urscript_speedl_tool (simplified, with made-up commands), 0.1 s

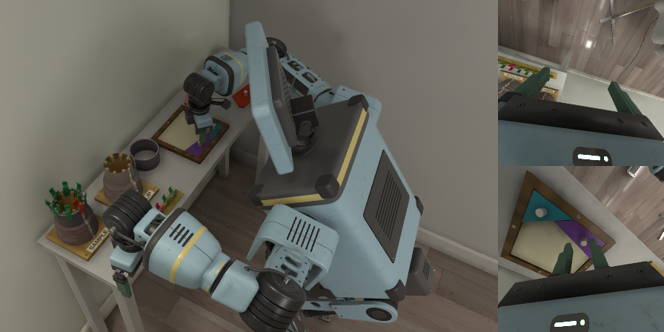R -100 1210 1125, 0 100 0, 38 0 -92, 32. L -185 985 519, 0 100 0, -37 0 -93, 110. Base. Camera 1267, 4 77 64, 100 -5 0

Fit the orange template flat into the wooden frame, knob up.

right: speedl(in_tool([0.121, -0.114, -0.011, 0.01, -0.01, 0.41]), a=5)
right: rq_move(181)
left: speedl(in_tool([0.000, 0.000, 0.000, 0.00, 0.00, 0.00]), a=5)
left: rq_move(0)
set_base([0.000, 0.000, 0.00])
